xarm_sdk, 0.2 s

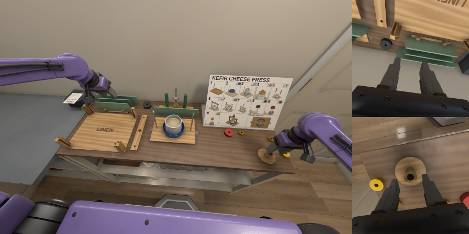R 386 -441 78, 0 0 -100, -1 100 0, 46. L 554 369 224, 42 0 -91, 0 100 0, 40. Base. Camera 126 6 604, 63 5 -78, 8 -100 0
right.set_servo_cartesian([386.0, -441.5, 77.9, 179.9, 0.0, -179.7])
right.set_gripper_position(420)
left.set_servo_cartesian([554.0, 369.3, 224.0, -180.0, 25.0, -180.0])
left.set_gripper_position(362)
base.move(0.0, 0.0, 0.0)

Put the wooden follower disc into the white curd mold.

right.set_servo_cartesian([387.2, -442.4, 63.8, 180.0, 0.0, -179.7])
left.set_servo_cartesian([554.2, 369.5, 223.8, -180.0, 25.0, -180.0])
base.move(0.1, 0.0, 0.0)
